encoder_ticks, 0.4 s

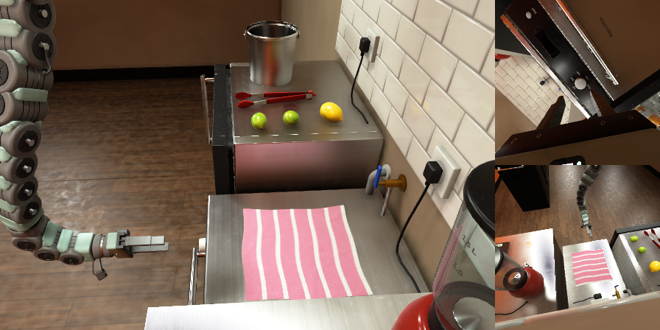R joints -61 -10 -6 9 -116 -32 105, 302 -142 661, 99 -17 -1, 7 42 -90, 58. Torso joints 299. Base. Camera 388 -908 1517, 17 77 -61, 97 -22 -1
1352,1932,1985,2154,731,1685,3247,58,299,0,0,2048

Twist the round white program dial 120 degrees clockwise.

1350,1934,1983,2151,731,1682,3253,58,299,0,0,2048
